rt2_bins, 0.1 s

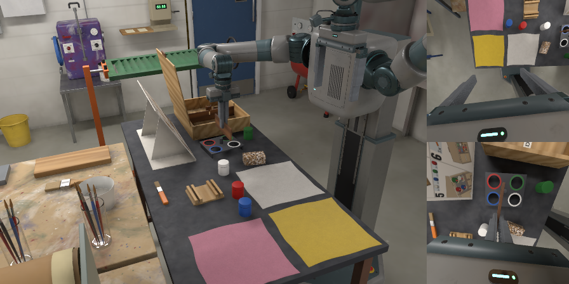R 474 -216 156, 1 0 -100, -100 10 -1, 5. L 370 274 440, 0 0 -100, 0 -100 0, 128. Base. Camera 1091 976 791, -38 -80 -47, -89 45 -4

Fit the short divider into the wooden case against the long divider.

0 120 112 128 128 128 127 254 128 128 128 128 128 128 0 128 128 128
